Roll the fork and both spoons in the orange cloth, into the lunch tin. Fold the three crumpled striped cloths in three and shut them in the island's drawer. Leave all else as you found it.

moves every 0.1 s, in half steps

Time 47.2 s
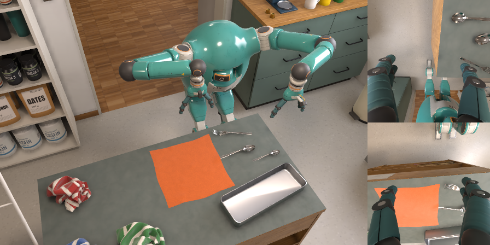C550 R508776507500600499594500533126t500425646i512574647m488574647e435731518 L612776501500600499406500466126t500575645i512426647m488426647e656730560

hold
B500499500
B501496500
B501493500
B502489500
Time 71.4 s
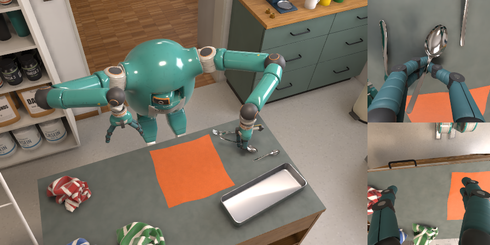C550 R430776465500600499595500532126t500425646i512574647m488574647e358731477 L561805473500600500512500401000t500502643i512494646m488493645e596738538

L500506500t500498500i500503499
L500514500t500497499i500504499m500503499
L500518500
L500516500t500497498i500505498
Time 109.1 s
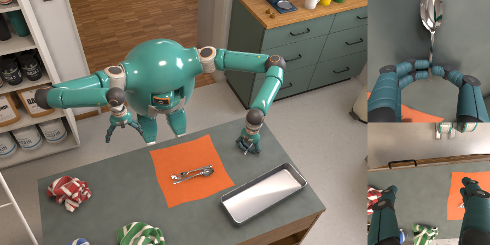C550 R430776465500600499595500532126t500425646i512574647m488574647e358731477 L568812472500600500577500436003t500512629i512493630m488493630e598742540

L502484500t500496498m500502499
L500482500i500502499m500503499
L500482500t500495497i500503499
L500484500m500504499
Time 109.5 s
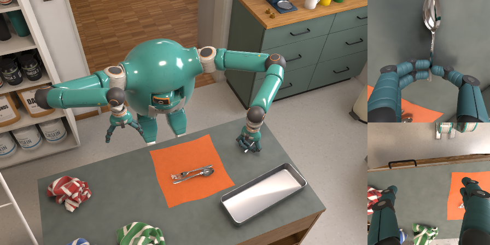C550 R430776465500600499595500532126t500425646i512574647m488574647e358731477 L568809472500600500577500436002t500512630i512494630m488493630e598740541

L500484500
L500482500
L500482500
L500486500
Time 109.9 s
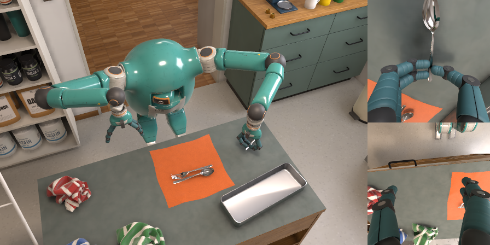C550 R430776465500600499595500532126t500425646i512574647m488574647e358731477 L568805473500600500577500436002t500513630i512494630m488494630e598739541

L500492500
hold
hold
hold
L491484494500502500500
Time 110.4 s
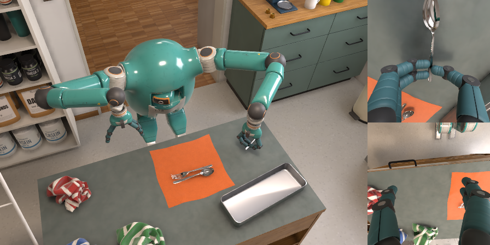C550 R430776465500600499595500532126t500425646i512574647m488574647e358731477 L568803472500600500577500436002t500513630i512494630m488494630e597739541

L481468485500506500500
L474466481500508500500
L472476481502506500500t500494496m500502500
L468486480502508500500
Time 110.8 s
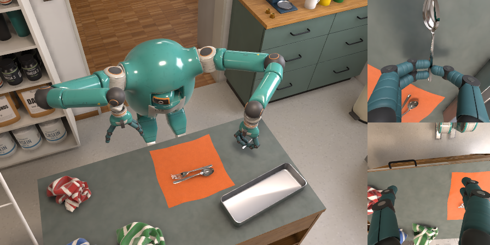C550 R430776465500600499595500532126t500425646i512574647m488574647e358731477 L563798469500600500574500433002t500513630i512494630m488493630e595737536

L463494477500508500500
L456498474500508500500
L452498471500510500500
L449498469500510500500
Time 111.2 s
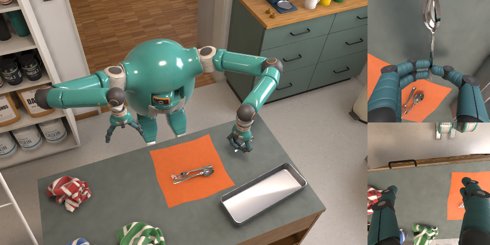C550 R430776465500600499595500532126t500425646i512574647m488574647e358731477 L554797463500600501569501428002t500512630i512494630m488493630e591738528

L445500468498510500500
L441500467498508500500e465496456
L438498465500508500500e460496451
L436498465500510500500t500494495i500501499e456498451
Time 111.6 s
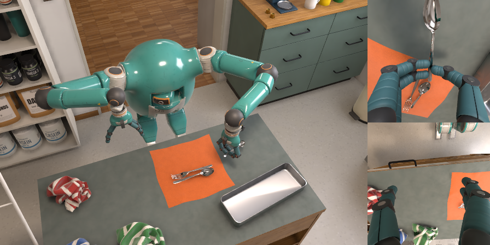C550 R430776465500600499595500532126t500425646i512574647m488574647e358731477 L541796456500600500565500424002t500512630i512494630m488493630e583738518

L436498465500510500500
L436500465500508500500
L436498464498510500500
L436500465498510500500
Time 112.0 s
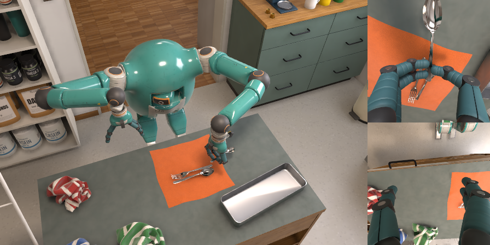C550 R430776465500600499595500532126t500425646i512574647m488574647e358732477 L527796448500600500559501419002t500512629i512493630m488492631e573738507

L439500467500508500500
L441500467500508500500t500495497i500503499m500505498
L445500468498510500500
L450500471498510500500
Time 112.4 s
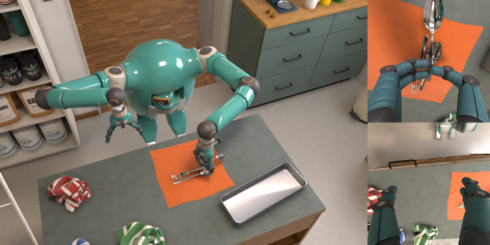C550 R430776465500600499595500532126t500425646i512574647m488574647e358732477 L514796441500600501553501415002t500512629i512493631m488492632e561739499

L452498473498510500500
L457500476500508500500
L463502479500508500500
L468508480498506500500
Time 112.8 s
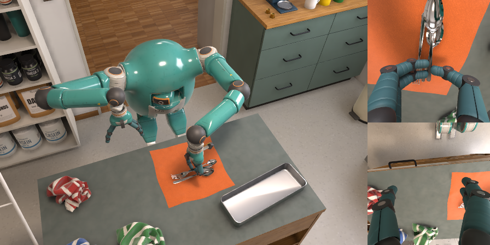C550 R430776465500600499595500532126t500425646i512574647m488574647e358732477 L505796435500600501547501412002t500512629i512493631m488492632e551740494

L472514481498504500500
L479522486
L486526491500502498500
L493526495
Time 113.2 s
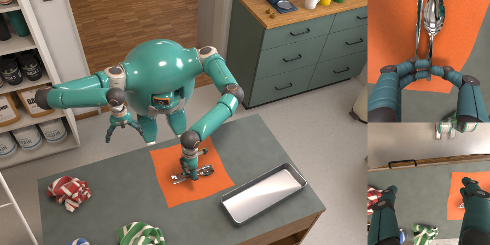C550 R430776465500600499595500532126t500425646i512574647m488574647e358732477 L500801432500600500545500411002t500512629i512493631m488492632e545743492

L498524498
L500522500
L500520502
L500514500
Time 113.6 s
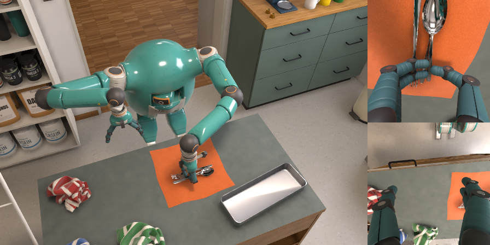C550 R430776465500600499595500532126t500425646i512574647m488574647e358732477 L499805432500600500545500411002t500512629i512493631m488492632e545745491

Lt500495498i500504498m500505497
L500500500
hold
Lt500497498i500503498m500504497
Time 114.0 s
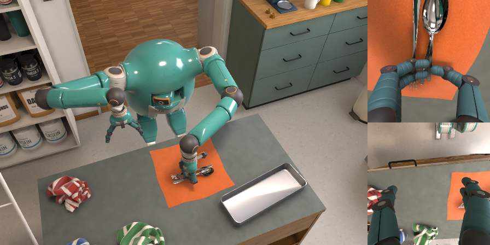C550 R430776465500600499595500532126t500425646i512574647m488574647e358732477 L499806432500600500545500411002t500512630i512493631m488492631e545745491

Lt500499499i500501499m500501499
Lt500501499i500499500m500499500
Lt500502499i500497500m500497500
Lt500504500i500496500m500496501
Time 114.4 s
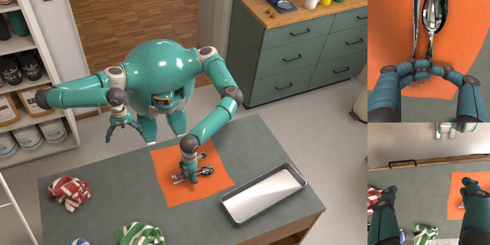C550 R430776465500600499595500532126t500425646i512574647m488574647e358732477 L499806432500600500545500411004t500513629i512492631m488492631e545745491

Lt500507500i500490500m500491500
Lt500508501i500489500m500489500
Lt500505500
hold
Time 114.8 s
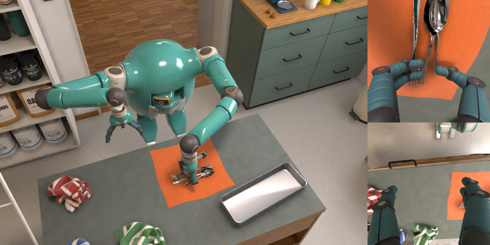C550 R430776465500600499595500532126t500425646i512574647m488574647e358732477 L499806432500600500545500411022t500520630i512482631m488481631e545745491

Lm500498500
Li500499499
hold
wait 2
L500482500
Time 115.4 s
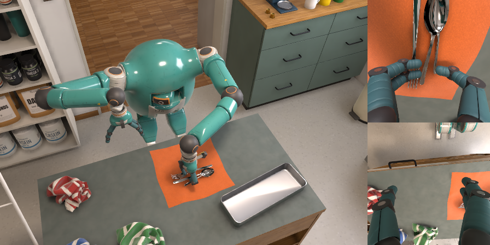C550 R430776465500600499595500532126t500425646i512574647m488574647e358732477 L499806432500600500545500411024t500521629i512480630m488480631e545745491

L502464502500502502500
L515456501500504502500
L529458503500506500500
L554458504500508500500
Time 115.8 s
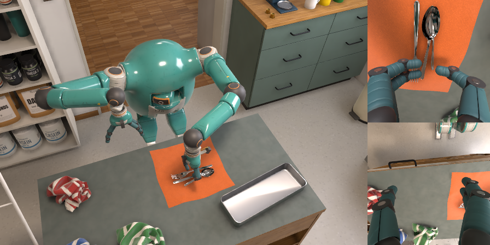C550 R430776465500600499595500532126t500425646i512574647m488574647e358732477 L504796432500600500541500409024t500521629i512480630m488480631e547741493

L570464505502510500500
L549478503
L516492501500502500500
hold
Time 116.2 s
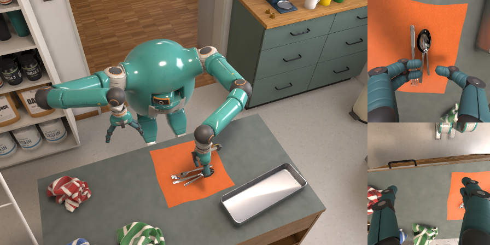C550 R430776465500600499595500532126t500425646i512574647m488574647e358732477 L512792433499600500538500407024t500521629i512480630m488480631e553739496

hold
Lt500500501i500500501
Lt500506506i500494506m500494505
Lt500520514i500478515m500478514
Lt500541516i500459516m500459516
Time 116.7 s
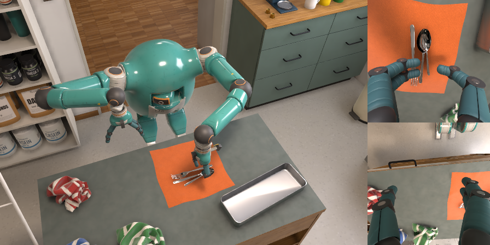C550 R430776465500600499595500532126t500425646i512574647m488574647e358732477 L512792433500600500538500408038t500528636i512473637m488473637e553739496

Lt500545510i500454509m500454509
Lt500531503m500468502
Lt500518498i500484498m500484498
hold
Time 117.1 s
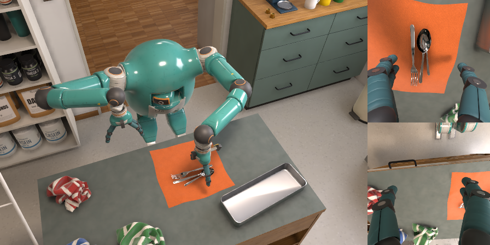C550 R430776465500600499595500532126t500425646i512574647m488574647e358732477 L512792433500600500538500408126t500571646i512428647m488428647e553739496

hold
R514500489500490500500t500504500i500496500m500496500 L504500499t500496500i500504500m500504500
R530500478500480500500t500512500i500488500m500488500 L508498498t500487500i500512500m500512500
R537502472500476500500 L511498496i500512500m500512500
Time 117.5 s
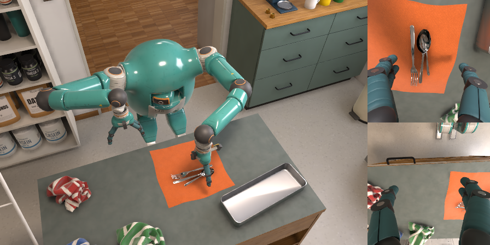C550 R434776462500600499592500539121t500430646i512569647m488569647e361732474 L513792433500600500538500408120t500569646i512432647m488432647e554739496

R535502473500476500500t500510499i500490499m500490499 L509498496500502500500t500490500i500511500m500511500
R534502473500476500500t500507499i500490499m500490499 L508498498t500493500i500511500m500511500
R534502475500476500500t500506500i500489500m500489500 L508498498t500495500i500512500m500511500
R534504475500478500500t500506500i500488500m500488500 L510498498t500495500i500511500m500511500
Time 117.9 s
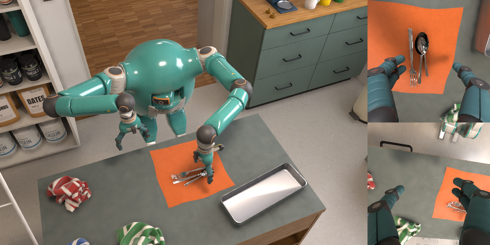C550 R441776457500600499583500555096t500441645i512555646m488555646e369733467 L515792432500600500537500407094t500558646i512447647m488446647e554739496

R534504473500478500500t500506500i500487500m500487500 L509498496t500494500i500511500m500511500
R532504474500476500500t500507500i500488500m500488500 L509500496500502500500t500493500i500512500m500512500
R532504474500476498500t500508500i500488500m500488500 L507500497t500492500i500512500m500512500
R532504475500476498500t500509500i500488500m500488500e530500484 L507498497t500491500i500512500m500512500
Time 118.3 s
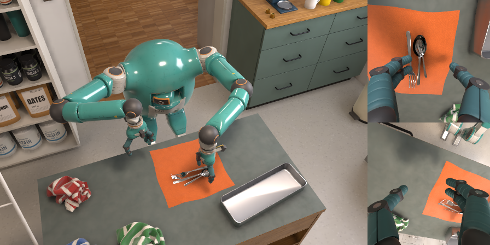C550 R448777451500600500572500569074t500449646i512540647m488540647e376735462 L517792432500600500536500407073t500551646i512460647m488460647e555739496

R532504474498476500500t500509500i500488500m500488500 L507498497t500491500i500512500m500512500
R532504474498478500500t500509500i500488500m500488500 L507500497t500491500i500512500m500512500
R532506474500478500500t500509500i500488500m500488500 L509502494500502500500t500491500i500512500m500512500
R532506474500476498500t500512500i500488500m500488500 L507500495t500489500i500511500m500512500
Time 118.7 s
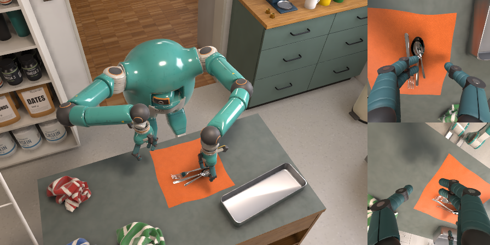C550 R455778445500600500559500581049t500460646i512526647m488526647e383736458 L519791431500600500536500407049t500540646i512474647m488474647e554739496

R530506474500476498500t500512500i500495500m500495500 L507498495t500488500i500506500m500506500
R530506474500476500500t500512500i500495500m500495500 L507498495t500487500i500505500m500505500
R530506474500478500500t500512500 L507500495t500487500
R530508474500478500500t500503499i500497499m500497499 L507500495500502500500t500497499i500504499m500504499
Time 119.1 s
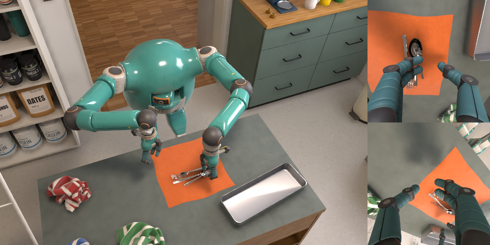C550 R463780439500600500542500591026t500476646i512519647m488519647e393739455 L520791429500600500535500407025t500523646i512482647m488481647e554739496

R530508474500476500500t500513495i500488496m500488496 L505500493t500495498i500505498m500505498
R530508474500476500500t500503500i500499500m500499500 L505500493t500496500i500500499m500500499
R528508474498478498500t500513497i500492498m500492498 L505500493t500496500i500498500m500499500
R528508474498476498500t500498502i500505502m500505502 L505500493
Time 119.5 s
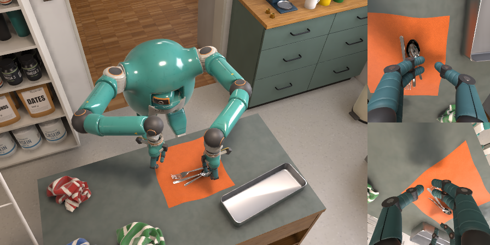C550 R469781434500600500527500596014t500483644i512514645m488514645e398740453 L521791428499600500535501406020t500520645i512483646m488483646e553739495

R528508474500476500500t500498501 L505500493500502498500i500499501
R528508474500476500500 L505500493m500499501
R528508474500478500500e534502495 L505500493
R528510474498478498500t500499501e532500496 L505500493
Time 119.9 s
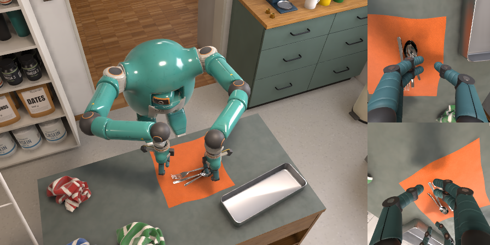C550 R475783428500600501509499600019t500481645i512517646m488517646e406741452 L522791427500600500534500406021t500520645i512482647m488482647e552739495

R528510474498476498500t500500501i500501500m500501500e532502498 L504500491e491498496
R526510475500478500500 L502500491500502500500
R525508473500480500500 L502496489
R526518475500484500500 L502508491
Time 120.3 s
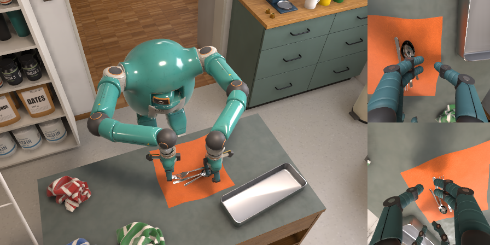C550 R480785422500600501492499600020t500481646i512518646m488518646e413742451 L523791425500600500533500406021t500520645i512482647m488482647e550740494

R528516474498486498500 L504506491
R526522475498486498500 L504510491
R523526473500488500500 L504516489
R523530473500488500500 L502518489
